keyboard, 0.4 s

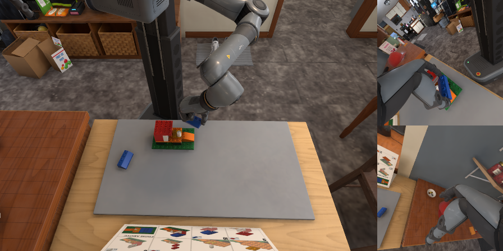R -420 268 480, 0 100 0, -45 0 -90, 96, tips 17 -13 122, 29 106 123, 6 107 125, -18 107 121. L 4 620 470, 1 100 0, 93 -1 -36, 38, tips 17 -9 124, 27 -82 125, 6 -45 64, -14 -43 56. Base. Camera 743, -1 81 58, 100 2 0

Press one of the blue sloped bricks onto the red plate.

L> a57 r11 s6 e28 x15
